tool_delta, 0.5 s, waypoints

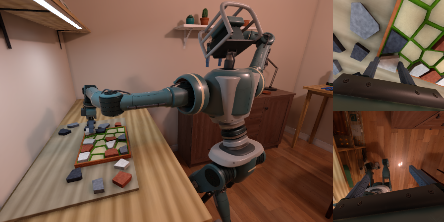R 332 102 1180, 0 100 0, 85 0 53, 110. L -419 403 798, -12 99 -7, 47 -1 -88, 52. Base. Camera 462, 0 36 93, 100 1 0

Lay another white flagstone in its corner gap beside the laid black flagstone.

R500500500 L502500513500500500515 B500500500
